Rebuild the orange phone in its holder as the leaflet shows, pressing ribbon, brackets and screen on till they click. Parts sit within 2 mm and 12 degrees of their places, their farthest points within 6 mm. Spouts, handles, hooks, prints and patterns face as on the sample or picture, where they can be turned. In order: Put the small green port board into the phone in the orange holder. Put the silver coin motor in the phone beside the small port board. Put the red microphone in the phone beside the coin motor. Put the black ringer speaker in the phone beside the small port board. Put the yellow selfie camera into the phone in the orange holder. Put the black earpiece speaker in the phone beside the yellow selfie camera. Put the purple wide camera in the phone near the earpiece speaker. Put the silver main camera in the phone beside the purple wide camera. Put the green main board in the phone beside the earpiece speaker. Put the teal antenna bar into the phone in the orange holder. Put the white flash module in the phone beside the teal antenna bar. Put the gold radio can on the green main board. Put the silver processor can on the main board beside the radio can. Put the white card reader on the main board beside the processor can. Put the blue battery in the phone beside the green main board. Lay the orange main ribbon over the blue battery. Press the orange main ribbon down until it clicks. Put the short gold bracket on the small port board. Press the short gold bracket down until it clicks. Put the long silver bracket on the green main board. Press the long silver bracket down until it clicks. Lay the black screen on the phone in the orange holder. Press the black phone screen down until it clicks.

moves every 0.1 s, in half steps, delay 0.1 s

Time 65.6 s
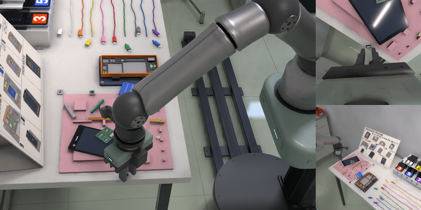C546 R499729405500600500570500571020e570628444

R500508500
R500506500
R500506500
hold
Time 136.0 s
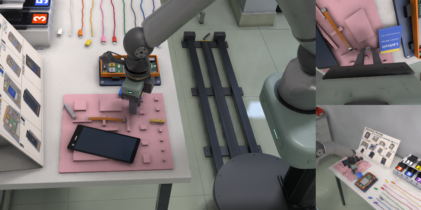C546 R502730463500600500529500596023e571615477

hold
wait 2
R500492500500498500500
R500484500500492500500
R496482501500482500500
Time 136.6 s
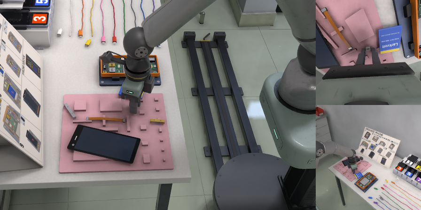C546 R502730463500600500528500596019e571614477

R494486502500476500500
R493494504500476500500
R491500505500472500500
R495504504500454500500
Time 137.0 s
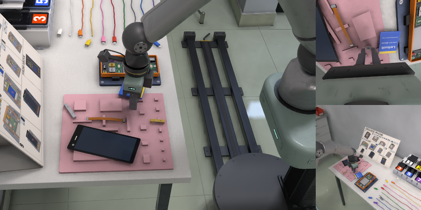C546 R501727464500600500512500599019e571614479

R498502501500432500500
R500500500500414500500
R500500500500402500500
R500500500500398500500
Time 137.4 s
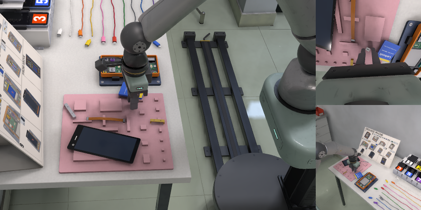C546 R500727464500600500464500593019e570614483

R500500500500400500500
R500500500500414500500
R500500500500434500500
R500500500500462500500
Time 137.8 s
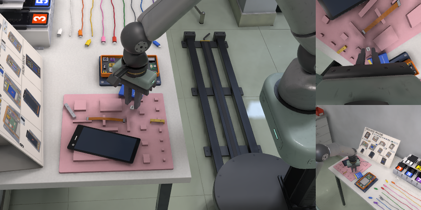C546 R500727464500600500410500544019e569615488

hold
hold
hold
hold
R500506500500500500500
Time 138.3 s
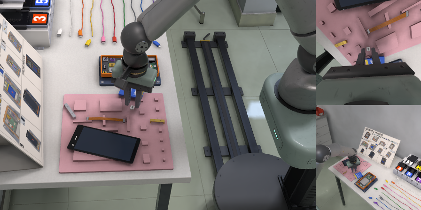C546 R500727464500600500404500529019e569615490

R500510500
R500512500
R500510500
R500508500
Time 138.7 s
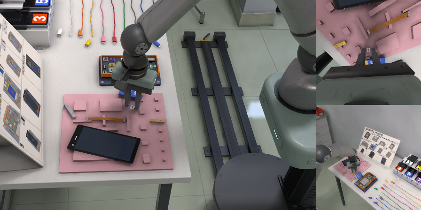C546 R500729464500600500404500529019e568616490

hold
R500502500
R500502500500500500491
hold
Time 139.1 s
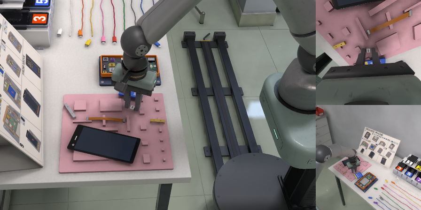C546 R500730464500600500404500529019e567616490

hold
hold
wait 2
R500486500500498500500
R499470502500496500500
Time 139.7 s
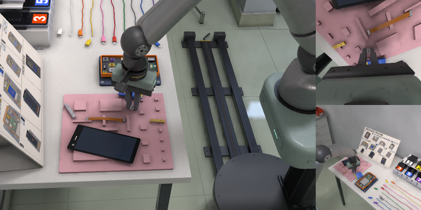C546 R500730464500600500404500529011e567616490

R495456518499490504500
R488452537498482509500
R479464564499476511500
R469482586501474510500
